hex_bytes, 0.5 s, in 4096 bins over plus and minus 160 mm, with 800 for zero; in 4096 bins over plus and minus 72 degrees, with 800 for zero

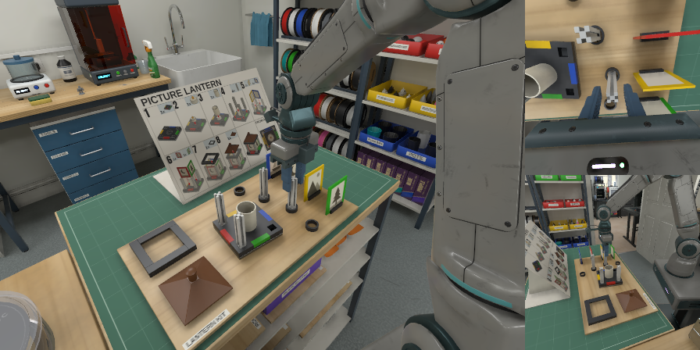R 65 393 533, 0 100 0, 74 0 68, 34. Camera 492, -1 57 82, 100 2 0

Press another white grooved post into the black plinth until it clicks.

804804845800800800AFB
